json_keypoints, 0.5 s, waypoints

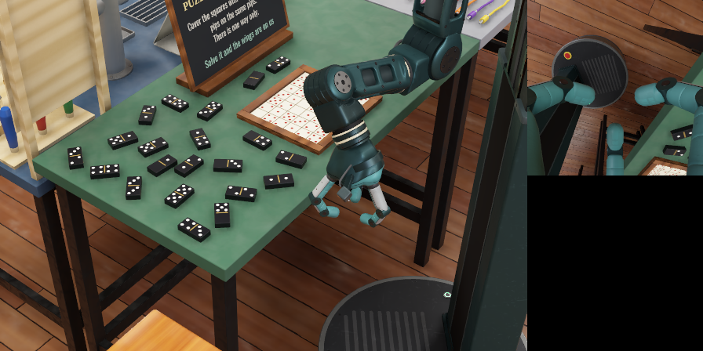R 238 240 130, 1 0 -100, 71 -71 1, 46, tips 0 -31 137, 27 15 136, -27 16 136. Base. Camera 362 1381 1168, 2 -77 -64, -100 -2 0
{"arm": {"points": [237.3, 240.5, 250.4, 214.9, 263.6, 130.3, 261.3, 217.3, 130.6], "thumb": [0.0, -31.4, 136.7], "index": [26.5, 15.3, 136.3], "middle": [-27.1, 15.6, 136.3]}, "base": [0.0, 0.0, 0.000]}

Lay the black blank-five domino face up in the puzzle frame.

{"arm": {"points": [240.5, 239.4, 250.1, 217.7, 262.8, 130.0, 264.3, 216.2, 130.2], "thumb": [0.0, -31.6, 136.8], "index": [26.8, 15.3, 136.5], "middle": [-26.8, 15.3, 136.8]}, "base": [31.4, -3.7, -0.240]}
